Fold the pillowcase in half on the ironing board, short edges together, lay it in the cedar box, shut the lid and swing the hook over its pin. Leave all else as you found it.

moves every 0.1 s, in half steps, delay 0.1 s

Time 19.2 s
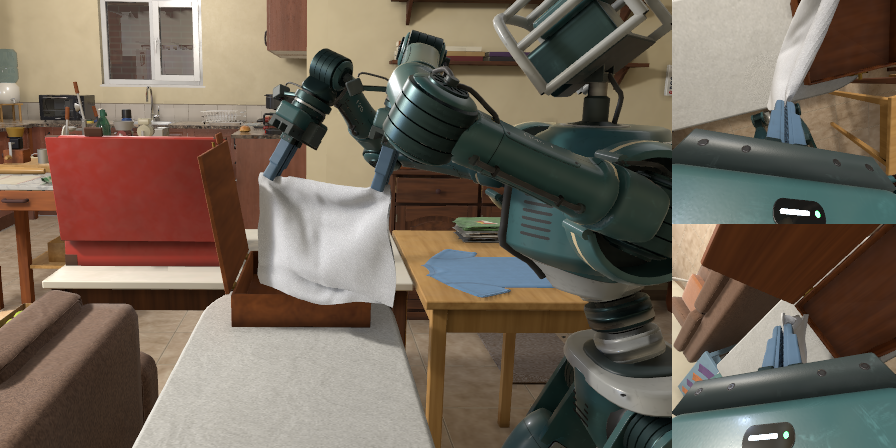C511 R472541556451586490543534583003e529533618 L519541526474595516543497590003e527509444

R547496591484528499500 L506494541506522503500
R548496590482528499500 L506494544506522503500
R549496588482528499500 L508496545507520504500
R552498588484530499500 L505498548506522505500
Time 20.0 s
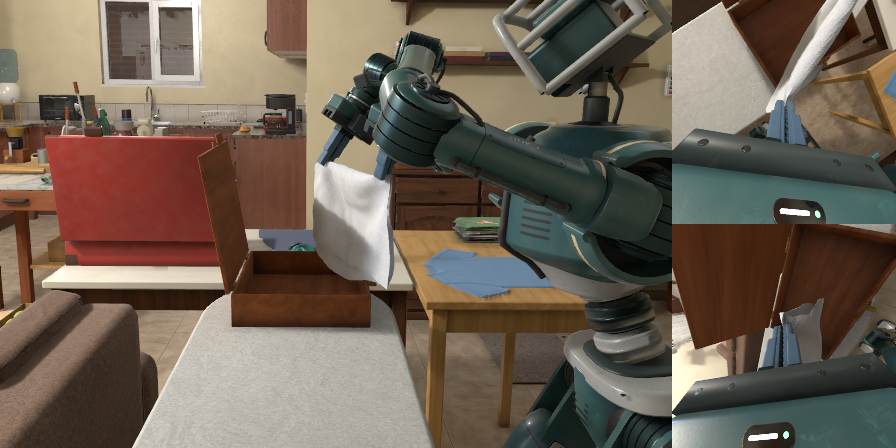C511 R495539596446583491573552545003e566537646 L521540546477592532570493571002e525511457

R563504576482530499500 L500504557507522504500
R564502578483530501500 L498504558507524504500
R562502575483530501500 L498502555506522503500
R552504561484526499500 L499502545506518503500
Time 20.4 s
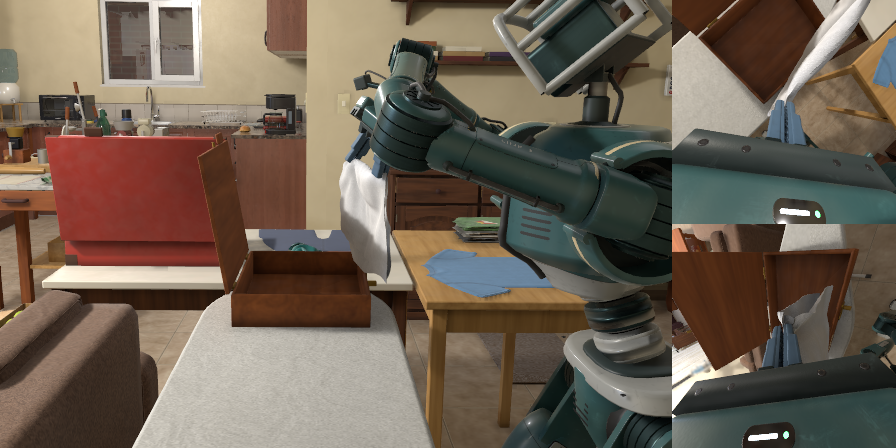C511 R509540613443582493580557519003e595533651 L520540559481590540582492557002e524514465

R540502548490520499500 L499502534504514501500
R521500527496510499500 L499500518503508500500
L500500506
R499502501500502500500
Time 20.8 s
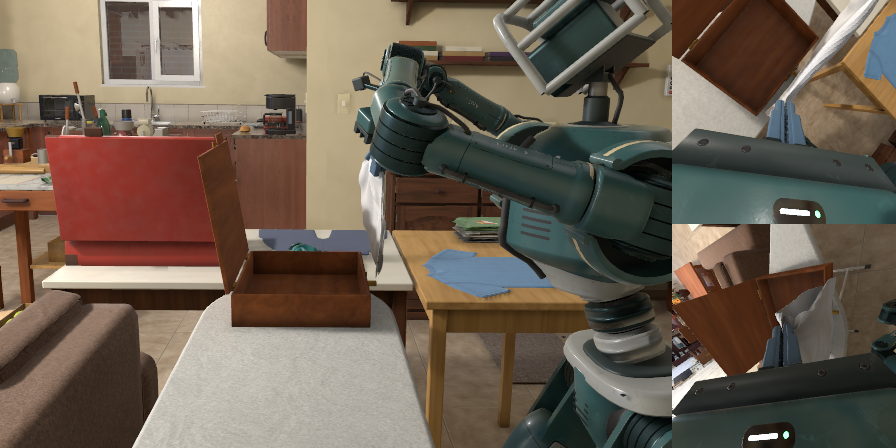C511 R518540624442581494581558503003e612531648 L520541567485588544587491548003e524516471

hold
R500500500
hold
hold
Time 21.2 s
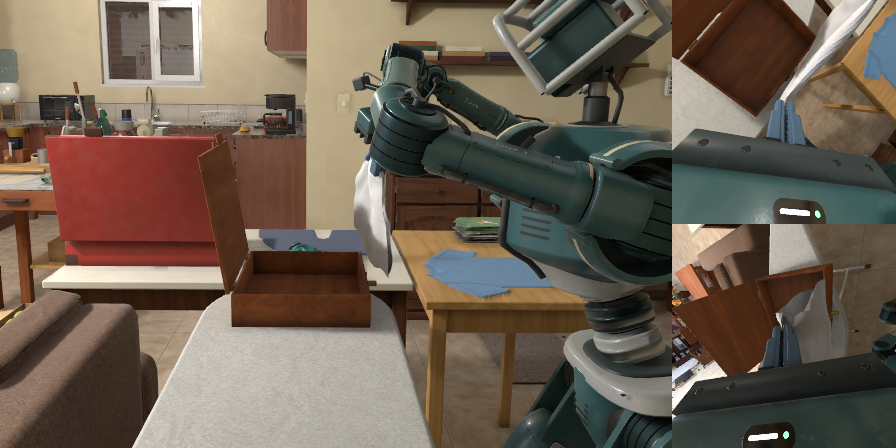C511 R518540624442581495581558502003e612531648 L520541567485588544587491548003e524516471

hold
hold
hold
hold
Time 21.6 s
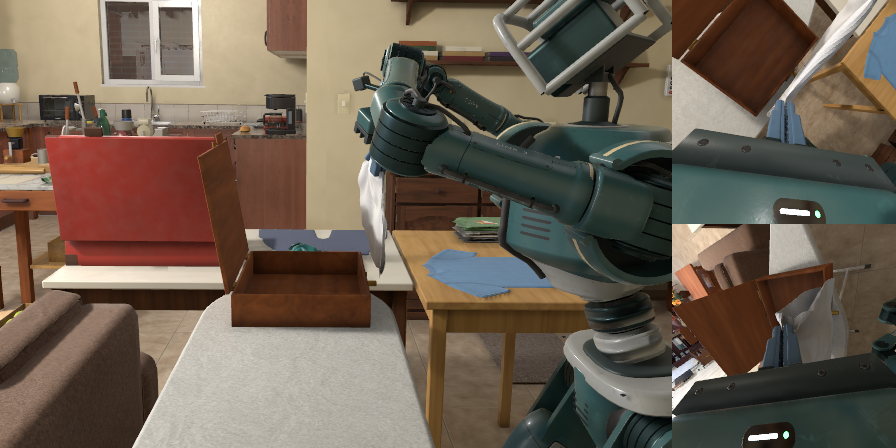C511 R518540624442581495581558502003e612531648 L520541567485588544587491548003e524516471

hold
hold
hold
hold
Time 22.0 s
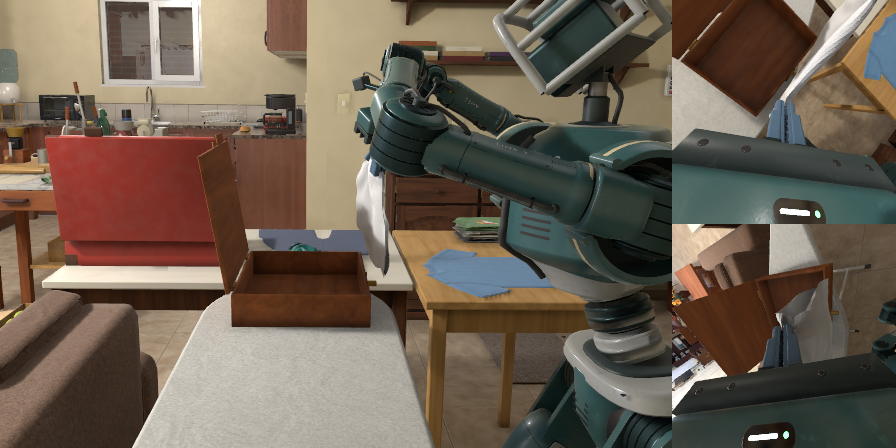C511 R518540624442581495581558502003e612531648 L520541567485588544587491548003e524516471

hold
hold
hold
hold
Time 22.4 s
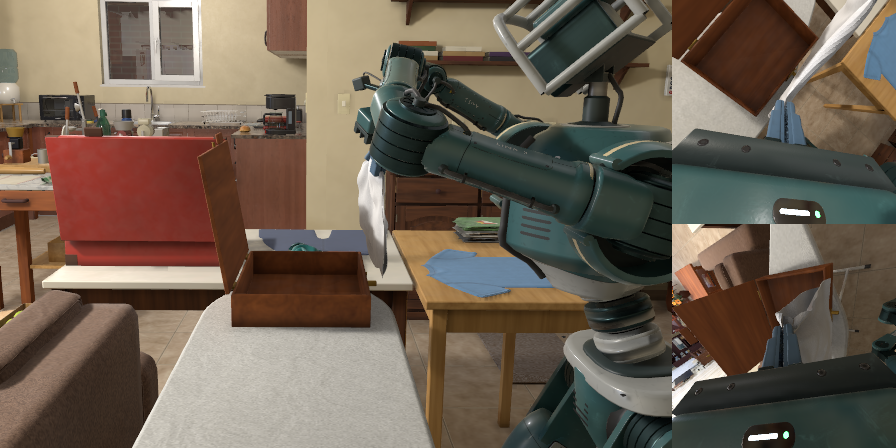C511 R518540624442581495581558502003e612531648 L520541567485588544587491548003e524516471

hold
hold
hold
hold
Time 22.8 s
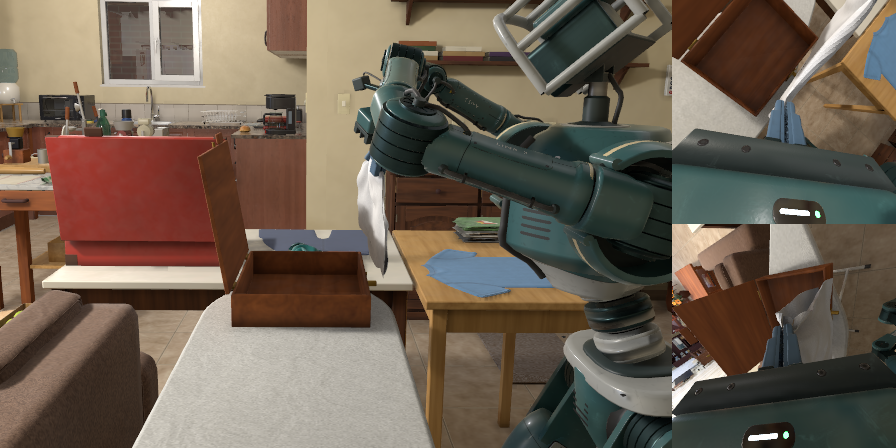C511 R518540624442581495581558502003e612531648 L520541567485588544587491548003e524516471

hold
hold
hold
hold
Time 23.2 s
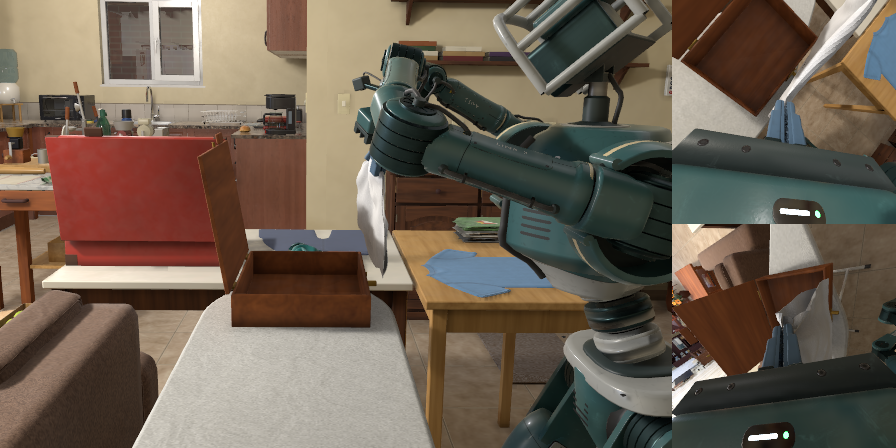C511 R518540624442581495581558502003e612531648 L520541567485588544587491548003e524516471

R484526499501500499500 L483526498497500506500
R469552499504500496500 L466552499496498510500
R457564499505502494500 L455564499496498510500
R452564499507504495500 L450566498495498512500
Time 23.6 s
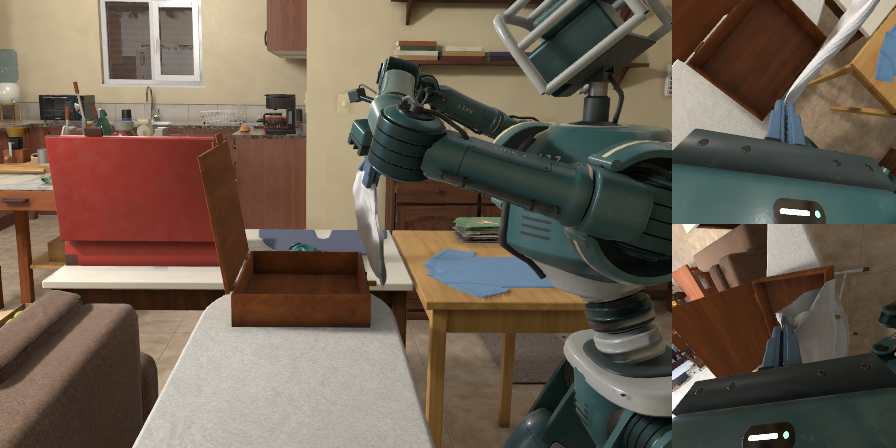C511 R513548624444583497583556504003e610531648 L515548566480588543587496549003e524518470

R450562498507504495500 L449562497495496512500
R448562498507502495500 L448560498494496513500
R445560498507502495500 L442560498495496514500
R443558500508502497500 L442560498495496514500
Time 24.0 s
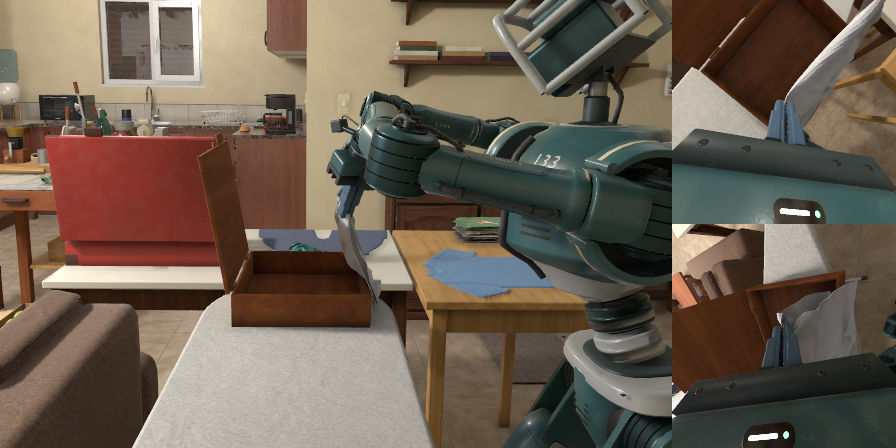C511 R500564624448585503585552505003e596532651 L502564566470588538586508551003e522525470

R443556500510502495500 L443558497494496513500
R443556500508504494500 L442558498494496513500
R445556498507504495500 L442556498496496513500
R445556498507502495500 L443556497496498513500
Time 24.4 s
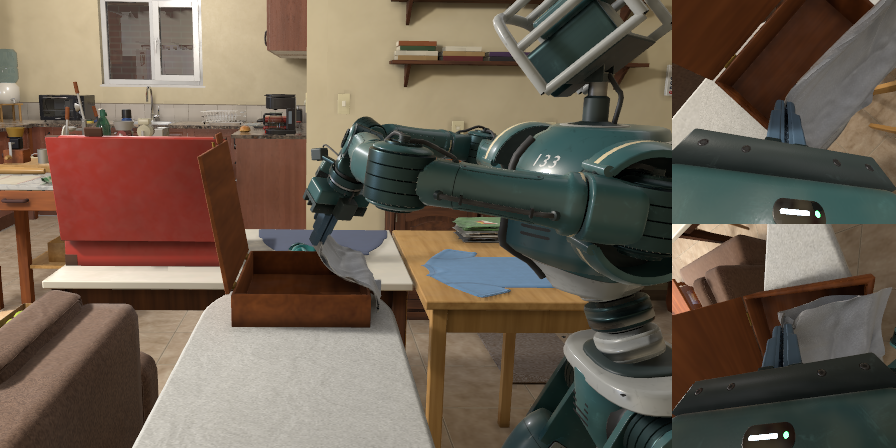C511 R488577623452587509588548506003e581538650 L489577566460586533583518553003e522530473

R446552500506502497500 L446552497496498510500
R448552498506502497500 L446552497496496510500
R449550500506502497500e447522484 L448550498496498510500
R449550500506502497500 L448550498498498509500
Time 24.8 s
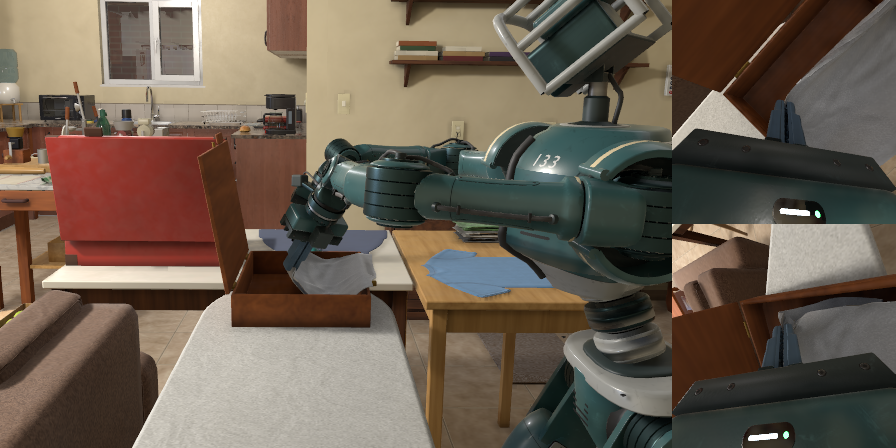C511 R477587623455588513589545507003e571543648 L479587565454584530581525554003e522534475

R448550498504502498500 L446552497498498509500
R450550498506502497500 L448550498496498507500
R455544499 L453544498496498507500
R460538499504500498500 L462538498497498506500
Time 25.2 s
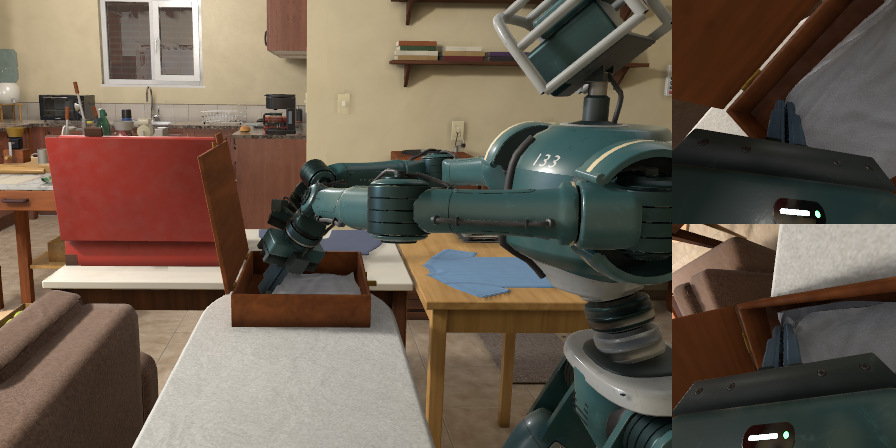C511 R465600623457589517590542508003e558550642 L466600565449582527578531554003e523542481

R477522498 L477522498499498504500
R494506500
hold
hold
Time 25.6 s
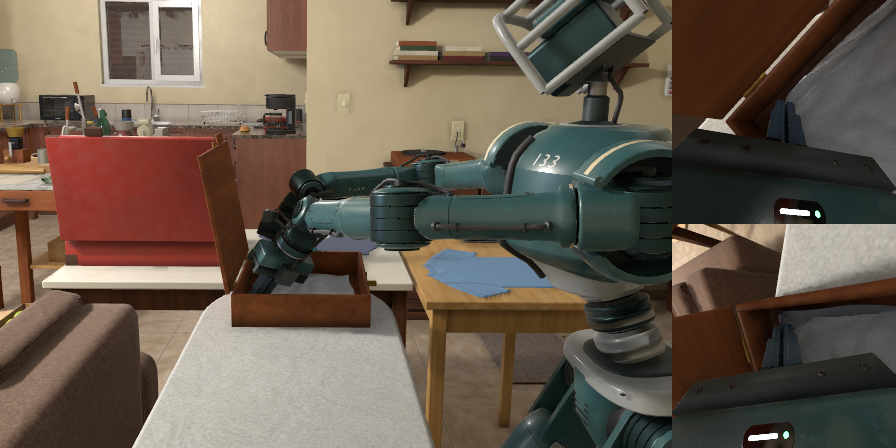C511 R462603623457589518590542508003e555552640 L463603565447581526577533554003e524544483

R500500500500500500523
hold
hold
hold
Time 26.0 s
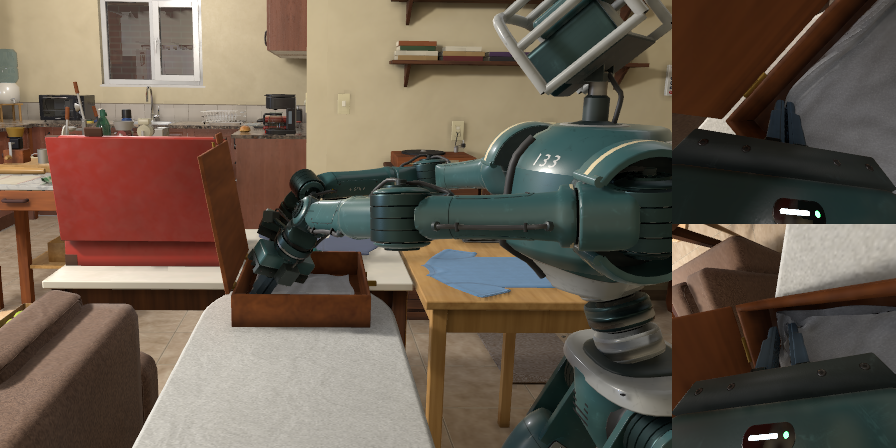C511 R462603623457589518590542509023e555552640 L463603565447581526577533554003e524544483

hold
R503492500
R506480500
R508476500
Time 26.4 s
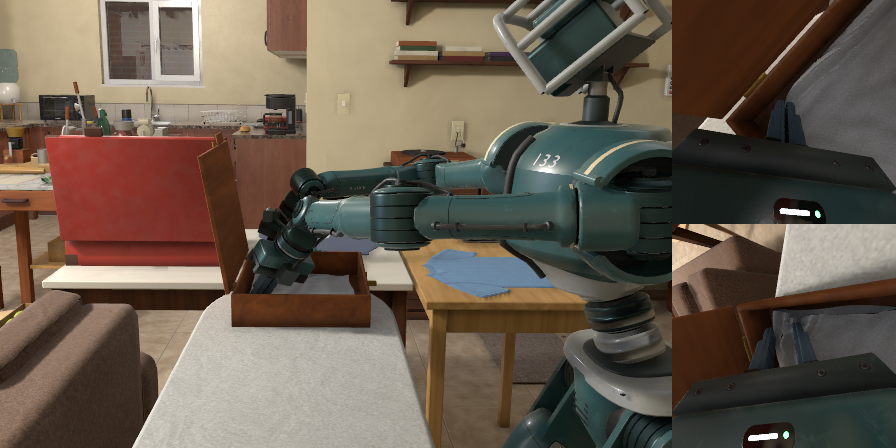C511 R462601623457589518590542509026e555551640 L463603565447581526577533554003e524544483

R508480500
R506488500
R501494501
hold
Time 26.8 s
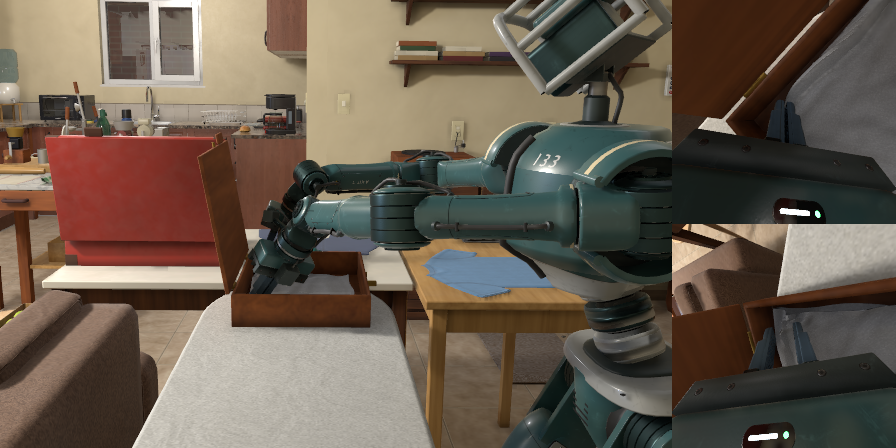C511 R464598623457589518590542508026e556550641 L463603565447581526577533554003e524544483

hold
R500500500500500500496
R491504495494500495500
R477512487484500488500
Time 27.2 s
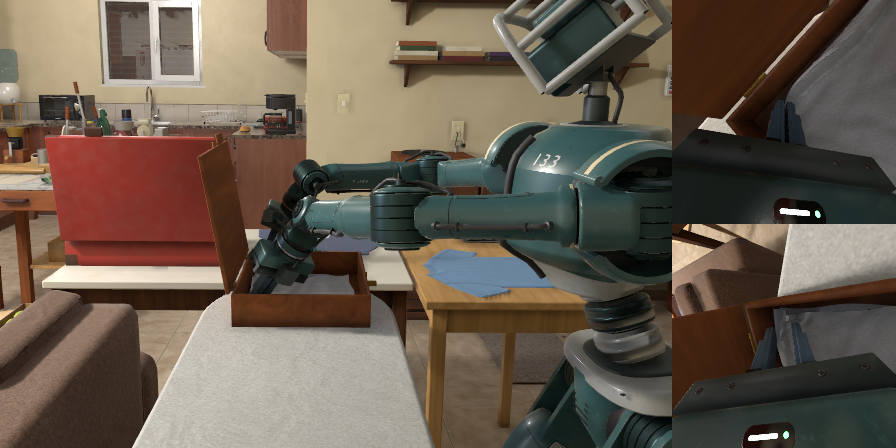C511 R464598623458589517591541508022e556550641 L463603565447581526577533554003e524544483

R478520485480500487500
R491528492483498489500
R500530497488498492500
R501526499
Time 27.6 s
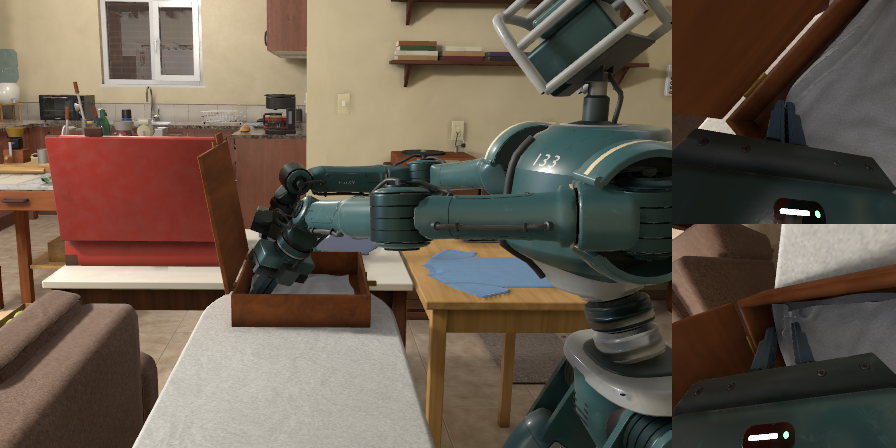C511 R460603621467594504594533503022e551552637 L463603565447581526577533554003e524544483

R500516497
R500508500
hold
R500506500
hold
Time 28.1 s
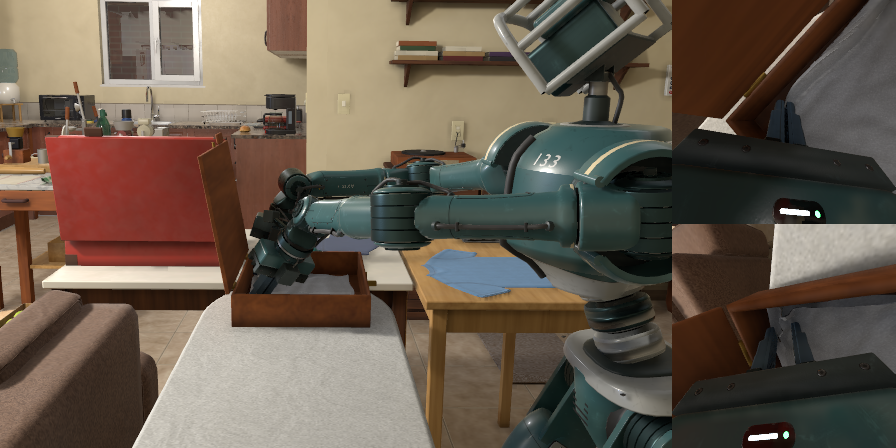C511 R460605620467594504594533503022e551553637 L463602565447581526577533554003e524544483

hold
R500506500503502500479
R499506501506502500500
R497506500507502501500
R497506500507502501500
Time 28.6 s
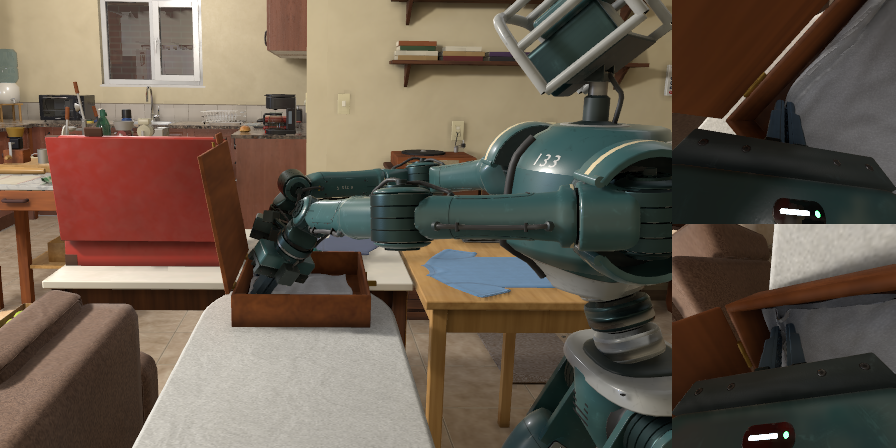C511 R460606621467594507594533503004e550553637 L463603565447581526577533554003e524544483

R497504500506502500500
R497506500506502500500
hold
hold
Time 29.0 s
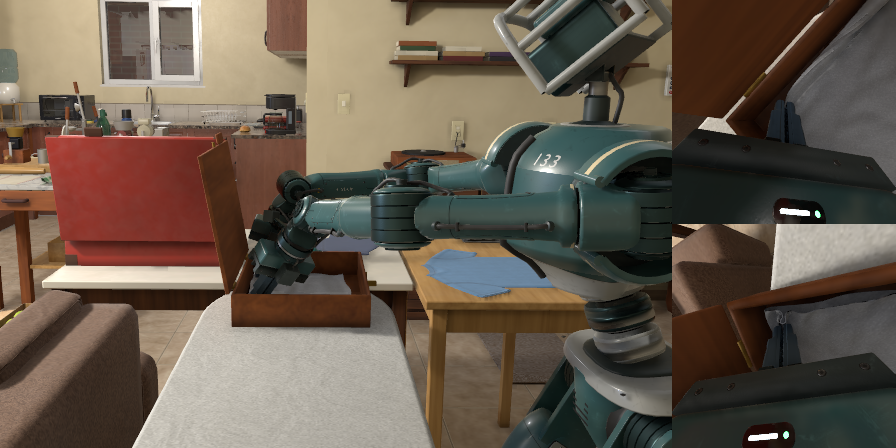C511 R460606620467594511594533503002e549553636 L463602565447581526577533554003e524544483

R511480502504500504500 L513476501
R527454503508498510500 L528452502
R545438504506498511500 L543442501501502496500
R560436503502498510500 L555444502502502491500
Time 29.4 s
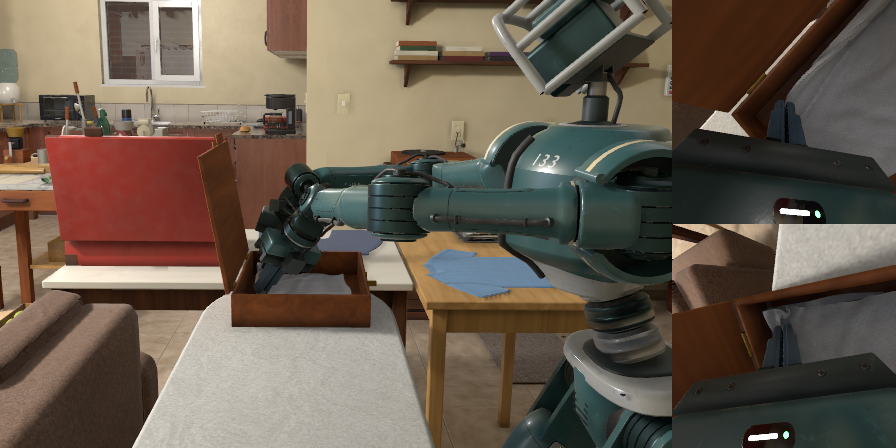C511 R465598621461591515592538506002e556550641 L469594565448581527578532554003e523539480

R569436501498498509500 L561446501504502490500
R575438501496496507500 L567448504505504488500
R577436502493496507500 L570446504505504486500
R575434501493498507500 L568442502505504486500
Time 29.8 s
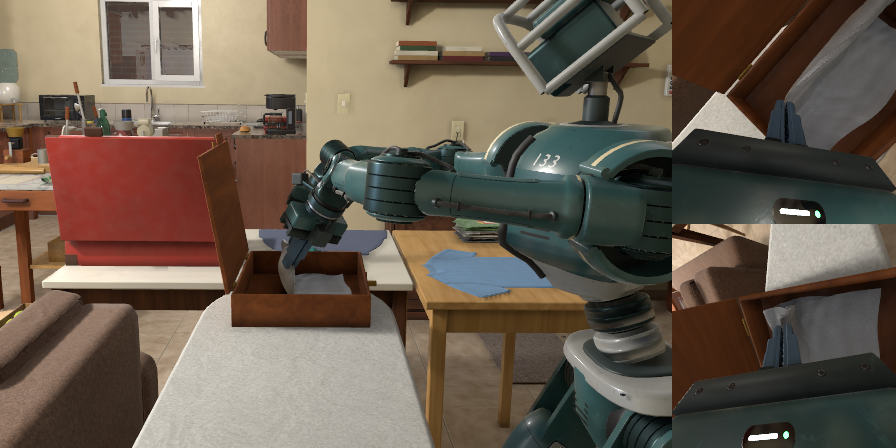C511 R479585621455589512589544507002e568544647 L482583565455584531581524553003e522533475

R574432499493498507500 L570438504506504484500e499478483
R572430501492496506500 L571434502506504484500
R571430502489496506500 L571430502506504484500
R569428501489498506500 L572428504508506483500
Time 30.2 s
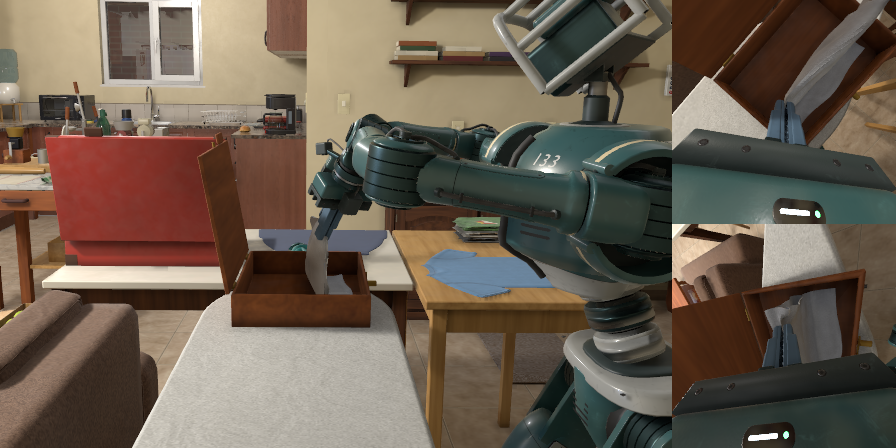C511 R495570621450586506586550506002e587535651 L497569566465587536584513552003e522527471

R567426501489498506500 L570428504508506483500
R564428501490496505500e570490491 L564430501506504484500
R557430503492496506500e558502490 L558430502505504486500
R548432501492498506500 L551434503504504487500
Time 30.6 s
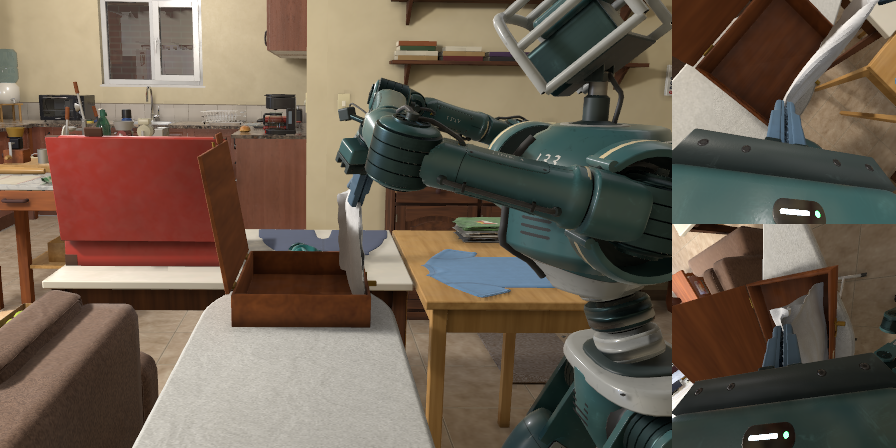C511 R510554622446584499584554504002e604530649 L512553566477588541587499550003e523521469

R540438501493498505500 L540440504505504488500
R531450501494498503500 L530452503505502491500
R516470501 L518472501
hold
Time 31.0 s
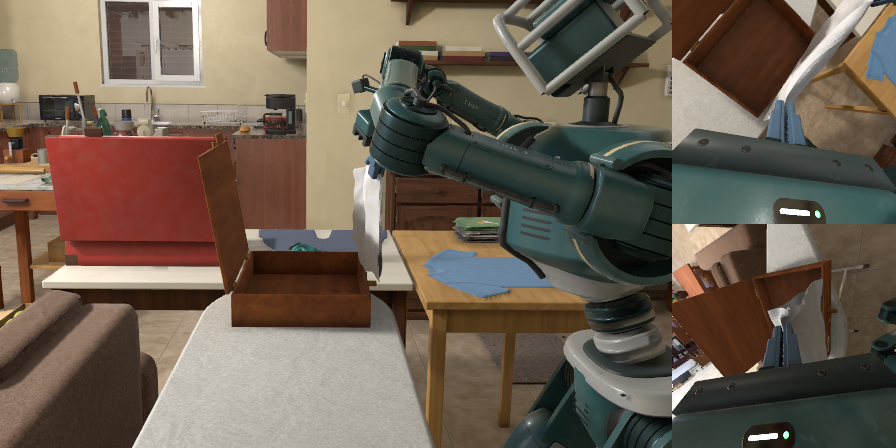C511 R518541622443582495582557502002e612531648 L520541566484588545587492548002e524516470

hold
hold
hold
hold
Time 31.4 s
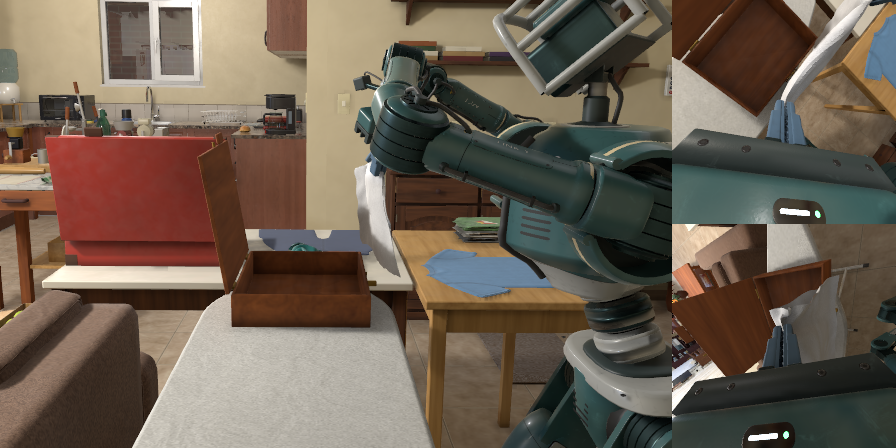C511 R518541622443582495582557502002e612531648 L520541566484588545587492548002e524515470

R500500500
hold
hold
hold
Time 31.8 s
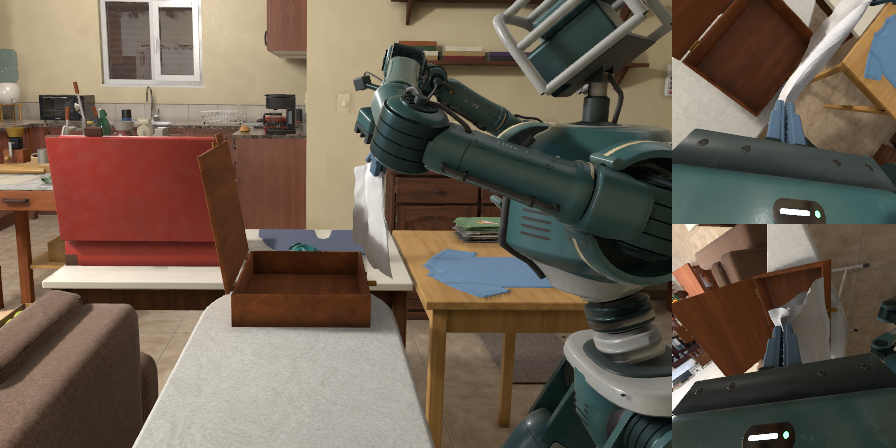C511 R518541622443582495582557502002e612531648 L520541566484588545587492548002e524515470

hold
hold
hold
hold
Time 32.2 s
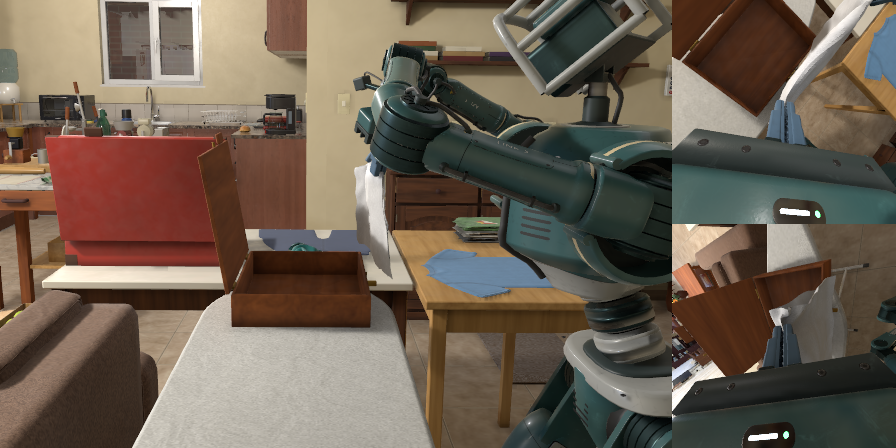C511 R518541622443582495582557502002e612531648 L520541566484588545587492548002e524515470

hold
hold
hold
hold
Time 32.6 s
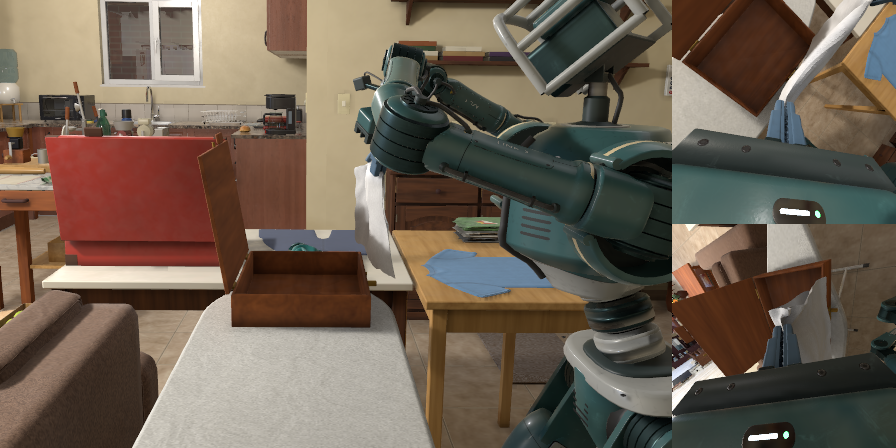C511 R518541622443582495582557502002e612531648 L520541566484588545587492548002e524515470

hold
hold
hold
hold
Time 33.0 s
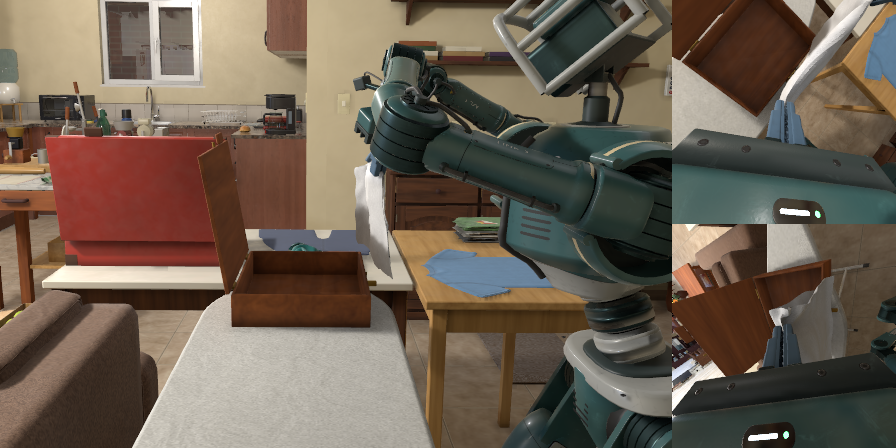C511 R518541622443582495582557502002e612531648 L520541566484588545587492548002e524515470

hold
hold
hold
hold
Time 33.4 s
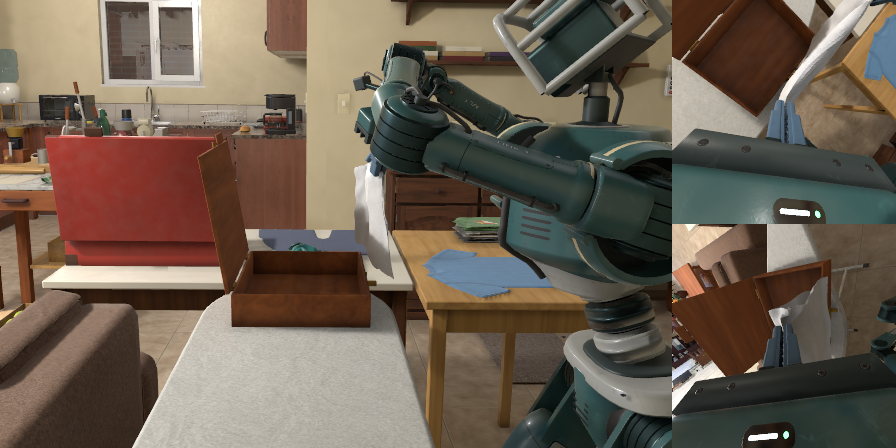C511 R518541622443582495582557502002e612531648 L520541566484588545587492548002e524515470

hold
hold
R484528499501500499500 L482528499497500503500
R466556499506502497500 L463556499496498507500
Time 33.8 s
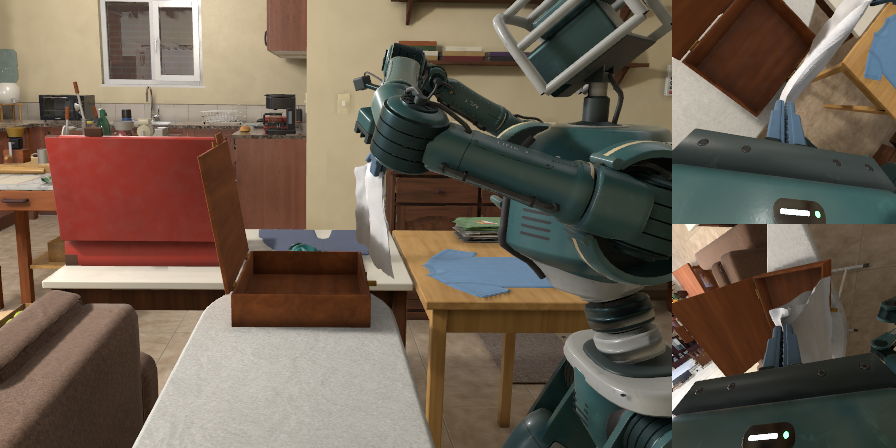C511 R518542622443582495582557502002e612531648 L520541566484588544588492548002e524515470

R452568499507502495500 L450568498495496512500
R448568498507502495500 L448570498495496514500
R446566500508502494500 L445568498495496514500
R443564500508502494500 L442564498494496513500
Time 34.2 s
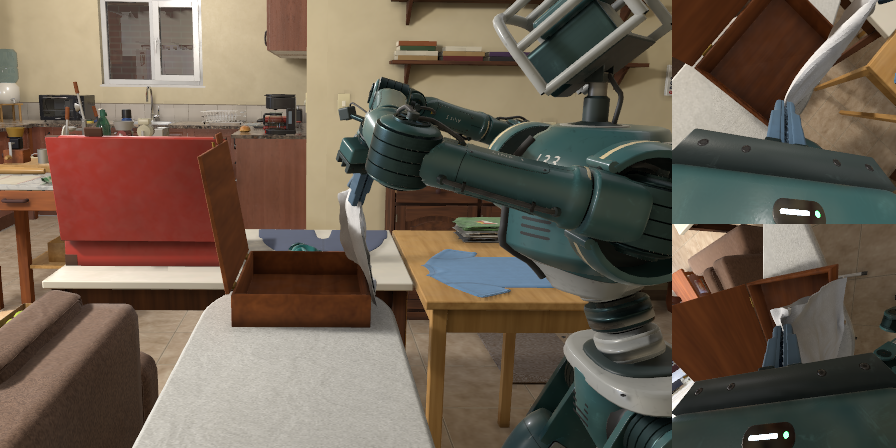C511 R507557622447585500584553504002e605531649 L509557566475588540587502550003e523520470

R439564499510504495500 L439562499494496513500
R441562500510504495500 L438562497495496514500
R439562499507502495500 L436562496495496514500
R440562497507502495500 L440560497495496514500
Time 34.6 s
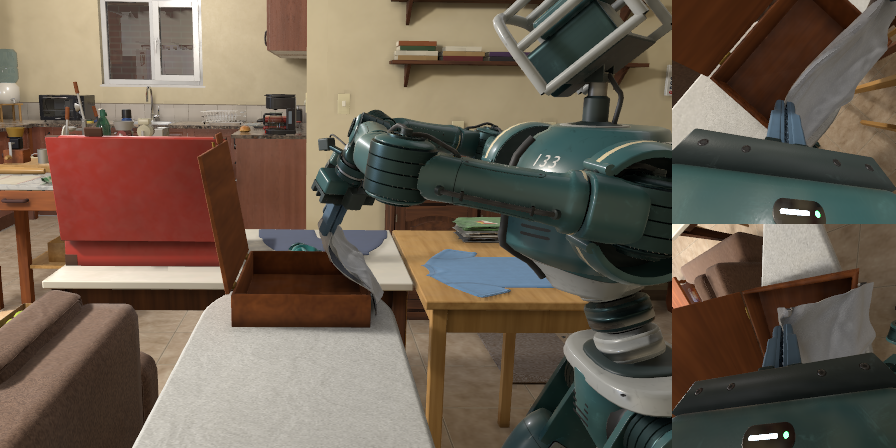C511 R494571621451587507587549506002e589535651 L495571566465587535584513552003e522526471

R443560500508502497500 L442558498494496513500
R443558500508502497500 L445558498495498512500
R446556500507502495500 L448554498496498510500
R448558498507502495500e441526482 L449554497496496510500
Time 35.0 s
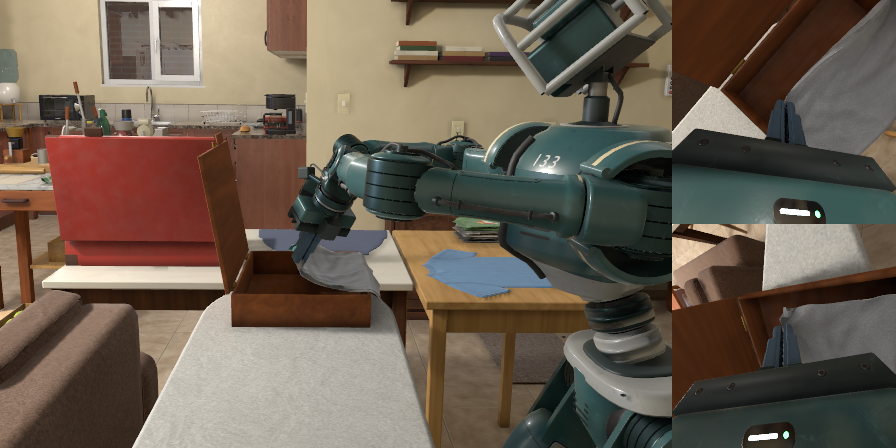C511 R480586621455588512589545507002e571544648 L481585565456584531581524553003e522533475

R448558498506502497500 L450554498496498510500
R448554498504502498500 L450552498496498510500
R450550498504502498500 L453546498498498509500
R455542499504502498500 L453540498499498507500
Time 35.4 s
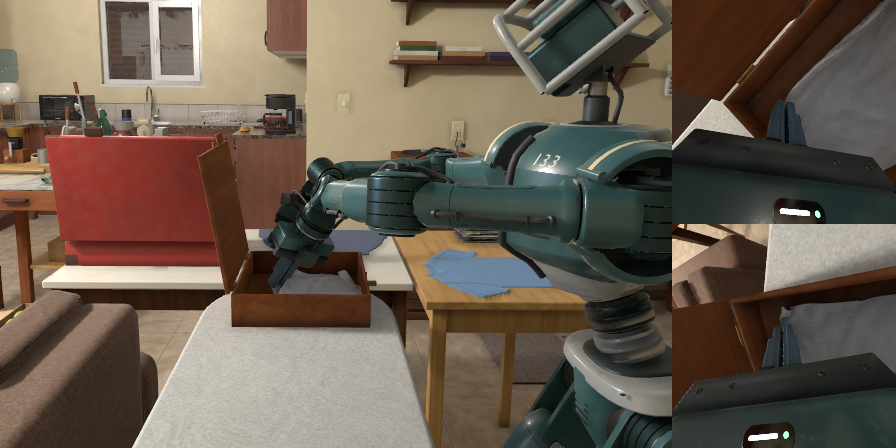C511 R468599621457589516590542507002e560550643 L470597565449582527578530554003e523540479

R459532498504500498500 L457532499497498506500
R463526499 L462526498
R477514501 L477514498
hold
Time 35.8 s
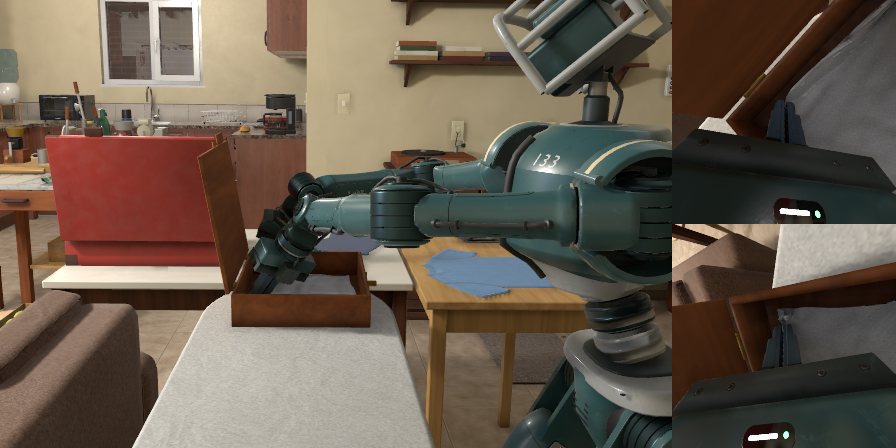C511 R461605621458589518591541508002e554553639 L463603565447581526577533554003e524544483

R500500500
hold
R500500500500500500524 L500500500500500500524
R500496500
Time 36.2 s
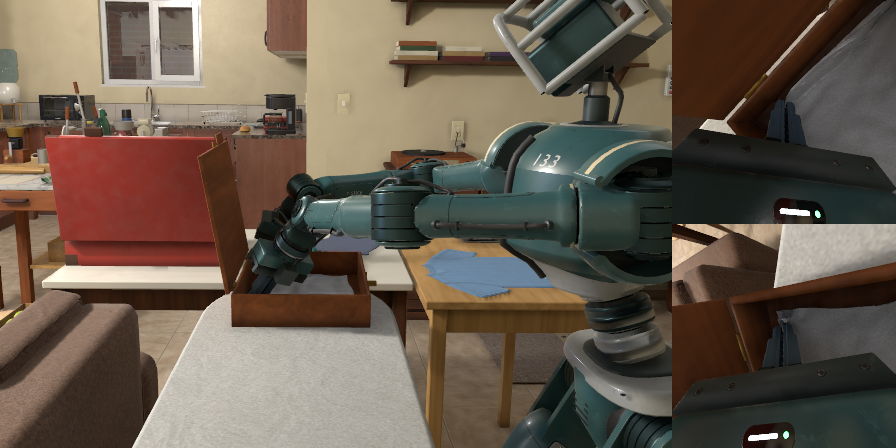C511 R461605621458589518591541508003e553553639 L463603565447581526577533554004e524544484

R501486501 L503496500
R513464501 L513472501
R525440499 L527444500
R532418497497498500500 L535426491500498500500
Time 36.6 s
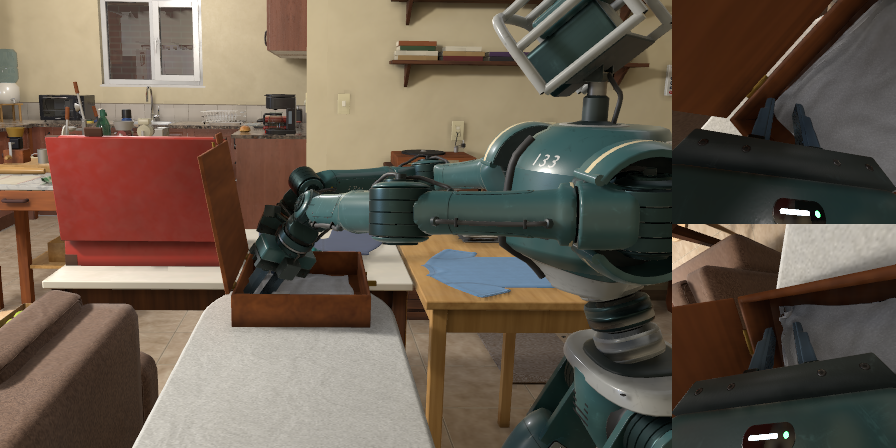C511 R463599621458589518591541508026e554552640 L465598565447581526577533554027e524542483

R532406494493498502500 L536420481500494497500e491454468
R521402489487494505500 L529432462498490496500e491462462
R509400481480490507500 L521446444498484493500
R499396475475486510500 L514456426498480490500
